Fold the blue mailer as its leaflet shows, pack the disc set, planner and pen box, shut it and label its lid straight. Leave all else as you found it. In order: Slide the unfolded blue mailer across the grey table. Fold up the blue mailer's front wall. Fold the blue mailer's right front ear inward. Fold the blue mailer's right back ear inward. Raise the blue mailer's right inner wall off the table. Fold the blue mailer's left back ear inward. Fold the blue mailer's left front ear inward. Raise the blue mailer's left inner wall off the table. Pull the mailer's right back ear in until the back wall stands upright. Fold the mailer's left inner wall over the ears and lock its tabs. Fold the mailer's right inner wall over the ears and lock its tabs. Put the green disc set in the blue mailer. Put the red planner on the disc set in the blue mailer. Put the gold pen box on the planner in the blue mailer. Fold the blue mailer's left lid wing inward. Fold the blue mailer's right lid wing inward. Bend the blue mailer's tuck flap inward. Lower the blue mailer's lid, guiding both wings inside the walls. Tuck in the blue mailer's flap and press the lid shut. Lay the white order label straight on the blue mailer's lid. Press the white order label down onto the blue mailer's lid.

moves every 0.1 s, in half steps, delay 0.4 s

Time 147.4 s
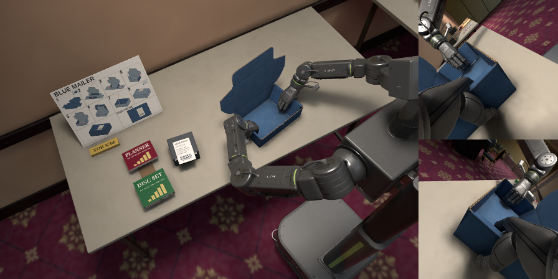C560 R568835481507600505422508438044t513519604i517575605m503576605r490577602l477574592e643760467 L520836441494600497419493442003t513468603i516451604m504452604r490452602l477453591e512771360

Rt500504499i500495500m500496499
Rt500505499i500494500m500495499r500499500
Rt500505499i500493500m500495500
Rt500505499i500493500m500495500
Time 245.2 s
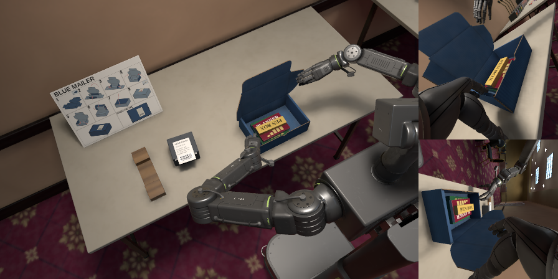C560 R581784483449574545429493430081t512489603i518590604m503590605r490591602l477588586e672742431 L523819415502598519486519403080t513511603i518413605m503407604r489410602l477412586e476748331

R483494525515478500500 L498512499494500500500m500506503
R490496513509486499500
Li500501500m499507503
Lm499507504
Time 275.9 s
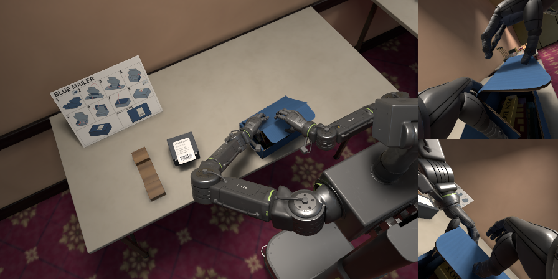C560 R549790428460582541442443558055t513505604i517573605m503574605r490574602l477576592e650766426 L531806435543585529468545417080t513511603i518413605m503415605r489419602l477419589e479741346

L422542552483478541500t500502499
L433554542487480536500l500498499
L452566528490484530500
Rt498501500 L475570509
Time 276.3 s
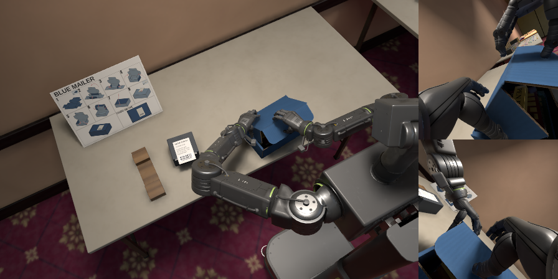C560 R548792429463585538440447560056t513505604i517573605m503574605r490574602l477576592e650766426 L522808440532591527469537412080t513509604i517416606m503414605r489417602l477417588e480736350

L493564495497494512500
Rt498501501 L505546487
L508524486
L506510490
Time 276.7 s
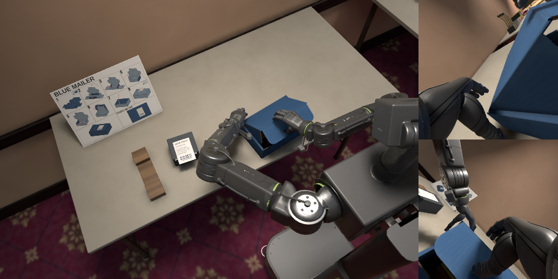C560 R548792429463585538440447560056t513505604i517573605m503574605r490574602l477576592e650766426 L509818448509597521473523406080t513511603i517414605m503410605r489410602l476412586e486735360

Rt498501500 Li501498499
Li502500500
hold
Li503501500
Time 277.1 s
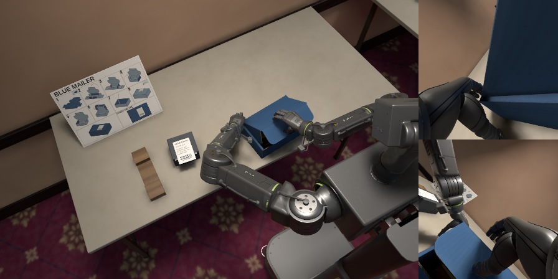C560 R548792429463585538440447560056t513505605i517573605m503574605r490574602l477576592e650766426 L509824447505598521474521406080t513511603i517411604m503410605r489410602l476412586e486740359

Rt498502499
Li503501500
Li504501500
Li504502501
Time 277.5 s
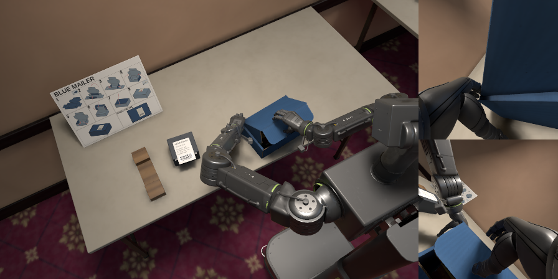C560 R548792429463585538440447560056t513505605i517573605m503574605r490574602l477576592e650766426 L509825446505598521475522406080t513511603i516410604m503410605r489410602l476412586e486741359

hold
hold
Rt500501500
hold
Li503503501
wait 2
Rt500501501 Li503503501
Rt501501501
hold
Li503503500
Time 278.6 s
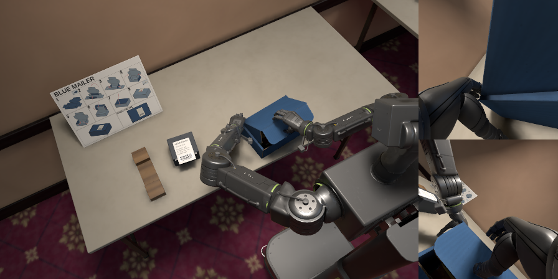C560 R548792429463585538440447560055t512505604i517573605m503574605r490574602l477576592e650766426 L509825446505598521475522406080t513511603i518410604m503410605r489410602l476412586e486741359

hold
Li503502500
Li503502500
Rt501501500 Li503501500
Li503501500
Li503500499
Li503500499
Li503500499
Rt501501499 Li503500499
Li503499499
Li503499499
Li503499499
Li503499499
Rt501502501 Li503499499
Li503499499
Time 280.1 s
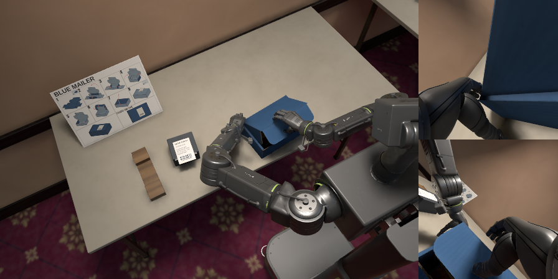C560 R548792429463585538440447560056t512505604i517573605m503574605r490574602l477576592e650766426 L509825446505598521475522406080t513511603i518410604m503410605r489410602l476412586e486741359

Li503499499
hold
Rt502502500
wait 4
Li503499499
hold
Rt501501501
hold
hold
Rt500501500
hold
hold
Rt500501500
hold
Li502500499
Li502500499
Rt500500499 Li502500499
Li502500499
Li502500499
Rt499501500 Li502500499
Li502499499
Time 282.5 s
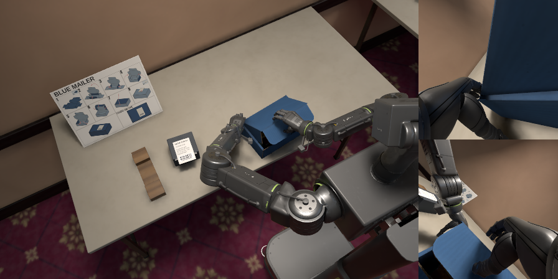C560 R548792429463585538440447560055t513505605i517573605m503574605r490574602l477576592e650766426 L509825446505598521475522406080t513511603i518408603m503410605r489410602l476412586e486741359

Li503499499
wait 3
Li502500499
Rt499501501 Li502500499
Li502500499
hold
R499504502500500500500 Li503500499
R498508504497500497500 Li503500499
R495516507494500493500 Li503500499
R494522510490500492500 Li503500499
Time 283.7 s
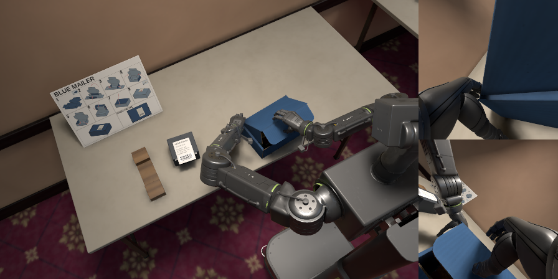C560 R548792429463585538440447560056t513505605i517573605m503574605r490574602l477576592e650766426 L509825446505598521475522406080t513511603i518408603m503410605r489410602l476412586e486741359

R490528513489500489500 Li502500499
R489532517487500488500t499502499 Li502500499
R486532518488500487500t499503499 Li502500499
R485532520489500489500 Li503500499
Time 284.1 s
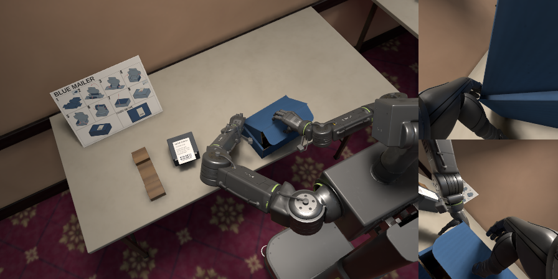C560 R548794430465586536439450561056t513505605i517573605m503574605r490574602l477576592e649766426 L509825446505598521475522406080t513511603i518408603m503410605r489410602l476412586e486741359

R485526522490500492500t499506500 Li503500499
R485520526494500493500e482490508 Li503500499
R486514524t499506500 Li503500499
R488510519 Li503500499
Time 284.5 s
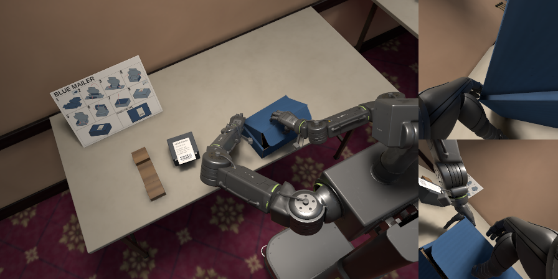C560 R546799432471591530436458565059t513502604i517573605m503574605r490574602l477576592e647766427 L509825446505598521475522406080t513511603i518408603m503410605r489410602l476412586e486741359

R493506512t499507501 Li503500499
Li503500499
Rt500508501 Li503500499
Li503500499
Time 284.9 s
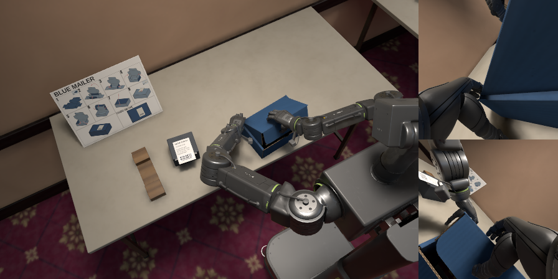C560 R543802435475593526435464566058t512503604i517573605m503574605r490574602l477576592e644765428 L509825446505598521475522406080t513511603i518408603m503410605r489410602l476412586e486741359

Rt500508500 Li503500499
Li503500499
Li503500499
Li503500499
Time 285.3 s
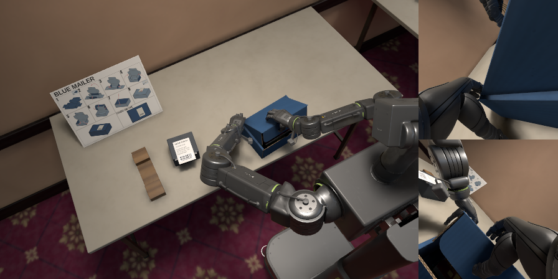C560 R543803436475593526435464566057t512504605i517573605m503574605r490574602l477576592e643765428 L509825446505598521475522406080t513511603i518408603m503410605r489410602l476412586e486741359

hold
hold
hold
hold
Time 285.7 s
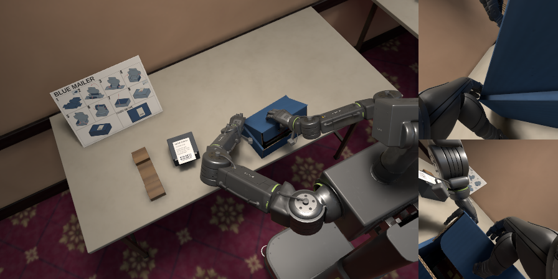C560 R543803436475593526435464566055t512506604i517573605m503574605r490574602l477576592e643765428 L509825446505598521475522406080t513511603i518408603m503410605r489410602l476412586e486741359

hold
Li502500499
Li502500499
hold
Li503500499
Li503500499
Rt501506500 Li503500499
Li503500499
Li503500499
Rt501505500 Li503500499
Li503500499
Li503500499
Li503500499
hold
hold
hold
Rt500505501
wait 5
Rt501504500
Li502500499
Rt501504499
hold
hold
Li503500499
Li503500499
Li503500499
Rt500504501 Li503500499
hold
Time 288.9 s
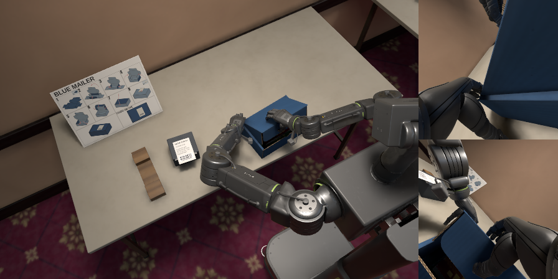C560 R543803436475593527435463566055t513505604i517573605m503574605r490574602l477576592e643765428 L509825446505598521475522406080t513511603i518408603m503410605r489410602l476412586e486741359

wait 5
R501504498501500503500
R504508495503500503500
R508516492508500508500
R509522489511500511500t501501500i500503500m500503500r500503500l500503499
R511528485512500513500t501499500i500504500
R511532483512500513500t501498500m500503500 Li502500499
R511532483t501498500 Li502500499
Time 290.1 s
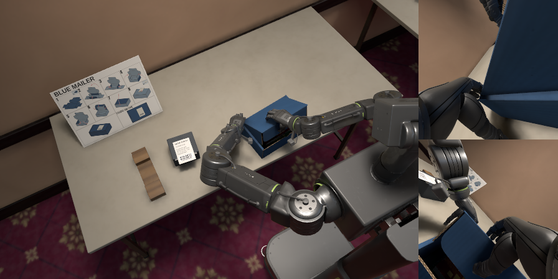C560 R543803436474593527435463566055t512506605i517573605m503574605r490574602l477576592e644765428 L509825446505598521475522406080t513511603i518408603m503410605r489410602l476412586e486741359

R511532485t501498500i500501500m500502500r500502500l500501500 Li502500499
R511530485t500495500i500504500m500505500r500505500l500504498 Li502500499
R511526485500500500500t500495500i500504500 Li502500499
R511520483t500495500 Li502500499
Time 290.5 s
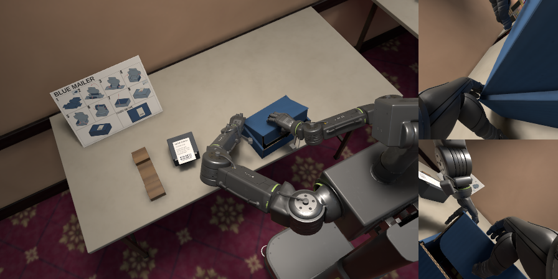C560 R544806434469590532437456564060t513504604i517577605m503576605r490577602l477578591e646769425 L509825446505598521475522406080t513511603i518408603m503410605r489410602l476412586e486741359

R511514483t500498500i500501500e503504497 Li502500499
R512518481t500498500i500501501m500501500r500503500l499505498e503504497 L503502497i502500499
R511522483i501500501 L500500500i502499499
R511528485i501498501 L495482502i502499499
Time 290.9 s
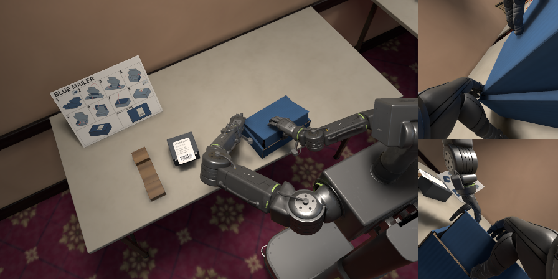C560 R546812432468589533438454563072t513498604i517582605m503582605r490581602l478579590e648772422 L509825446505598521475522406080t513511603i518408603m503410605r489410602l476412586e486741359

R509532489i501496501 L488458502t500491502i501500500m500503500r500504501l500502501
R506536490i501495502m501496501 L485428494t500485502i499501500m500508500r500510501l500506503
R506536492i500494502m501495501 L485408485t500483501m500512500r500513500l500508504
R505536493 L491402470t500487500m500512500r500511500l500505503
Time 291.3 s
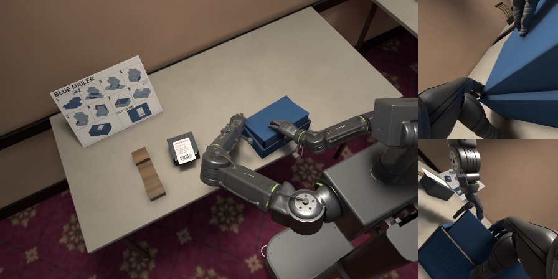C560 R547814430468588534438453563079t513495604i517587604m503587605r490584602l477583589e648773421 L509825446505598521474522406080t513511603i519409604m503410605r489410602l476412586e486741359

R502532494i500494501m500495500 L494408463t500489500m500512500r500511500
R502522496m500495500 L498426462t500487500m500512500r500512500l500505502
R502506496 L500444470t500491500m500512500r500512500l500510502
R503480497i500495500 L501466481m500512500r500512500l500512501
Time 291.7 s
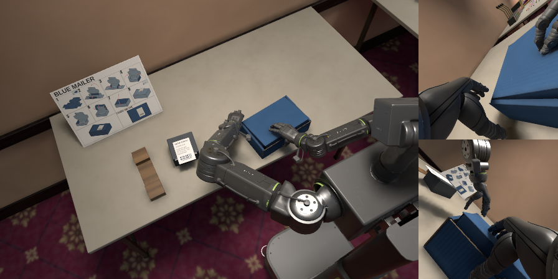C560 R548819429468589533438454563079t513495604i518586605m504586605r490585602l477584588e649775419 L507816446505598521474521406069t513498605i518413605m503418605r489420602l476417588e484733358

R503454499t500503500m500495500r500497500l500498501e501482518 Lt500497500m500505500r500505500l500511500
R502426501t500505500i500496500m500494500r500494500l500496502e502472527 Lm500505500r500504500
R500408500t500505500i500496500m500495500e500466530 Lt500498500
R501414498t500505500i500496500m500495500r500494500l500496502e500470526 Lt500497499i500502500m500502499r500492500l500494500
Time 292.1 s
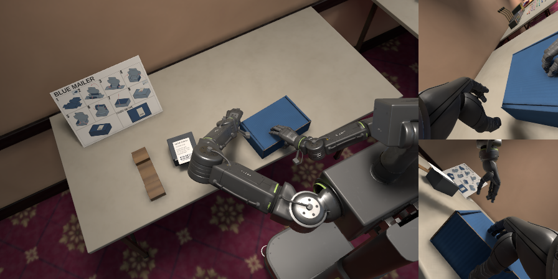C560 R548823428468589533438454563076t513495604i518583606m504584605r490585602l477584588e649776418 L506803441505598521474521406045t513483605i518414605m503435605r489436602l477428593e479720352

R501432498t500505500i500496500m500495500r500494500l500496502e499476519 Lt501486496i499509502m500504499r500492500l500495500
R501458498t500505500i500496500m500495500r500494500l500496502 Lt500499500i500502500m500501500r500502500l500504500
Rt500505500i500496500m500495500r500495500l500496501 Li500503499r500505500l500504500
Rt500505500i500496500m500495500r500495500l500495501 Li500501498r500506500l500504500
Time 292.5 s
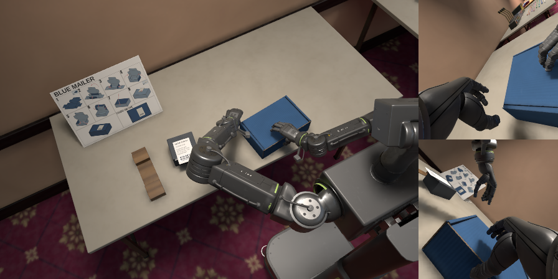C560 R548814429468589533438454563065t513499604i518578606m504577605r490579602l477581589e649773421 L506802440505598521474521406040t513481605i518414605m503441605r489441602l477436592e479719352

Rt500505500i500496500m500495500r500495500l500496500 Li500503498l500504500
R503498499t500505500i500496500m500495500r500495500l500499499 Li500506498
Rt500504500i500496500m500495500r500495500l499501499 Lt500501500i500510499
Rt500504500i500495500m500495500r500495500l499502498 Li500512500
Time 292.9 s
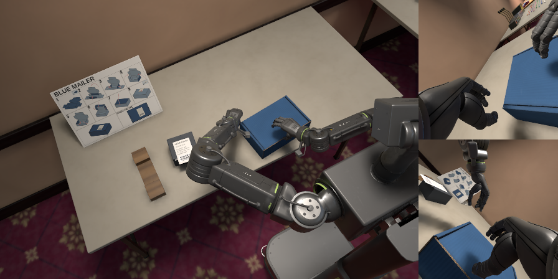C560 R548805428468589533438454563054t513505604i518572606m504571605r490572602l477575592e649770423 L506802440505598520474521406031t513476604i518422607m503443605r489439602l477436592e479719352

Rt500504500i500495500m500495500r500495500 Li500510500
Rt500504500i500494500m500495500r500495500 Lt501485496i500505500m500503499
Rt500504500i500494500m500495500r500495500l500497499 L502498501t500500501i500501500m500499500
Rt499504500i500494500m500495500r500496500l500495500 Lt500501500i500501500m500499500
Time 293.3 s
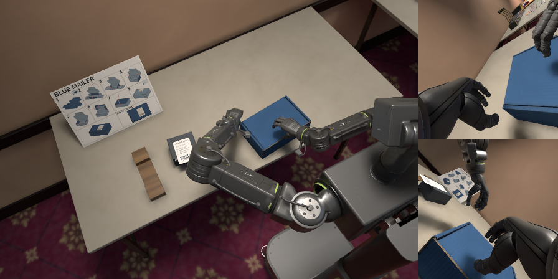C560 R548805429468589533438454563042t513511604i517567606m504564605r490565602l478569593e649770423 L506802440505598520474521406029t513479604i517432605m503443605r489441602l476440592e479719352

Rt499504500i500494500m500495500r500496500l500494500 Lt499507502i500503501
Rt500504500i500494500m499495500r500496500l500494500 Lt500504500i500503500
Rt500505500i500494500m499495500r500496500l500494500
Rt500505500i500494500m500495500r500496500l500494500 Lt500501500
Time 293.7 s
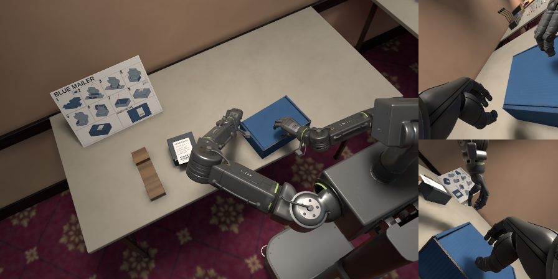C560 R549805429468589533438454563032t513515605i517560606m504559605r490560602l477569591e649770423 L506802440505598520474521406017t513472603i517439605m503444604r489441602l476440592e479719352

Rt500505500i500494500m500495500r500496500l500495500
Rt500505500i500493500m500495500r500496500l500495500
Rt500505500i500493500m500495500r500496500l500495500
Rt500505500i500494499m500495500r500496500l500495500
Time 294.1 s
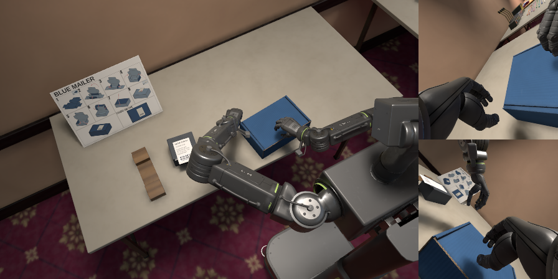C560 R549805429468589533438454563020t513520605i517553606m503553605r490555602l477561591e649770423 L506802440505598520474521406024t513479604i517442605m503442605r489441602l476440592e480719353

Rt500505500m500495500r500496500l500495500 L502500496
Rt500505500r500496500l500496500 L497500490503498499500
Rt500505500r500495500l500495500 L491502481507496499500
Rt500506500l500495500 L476504460517490501500
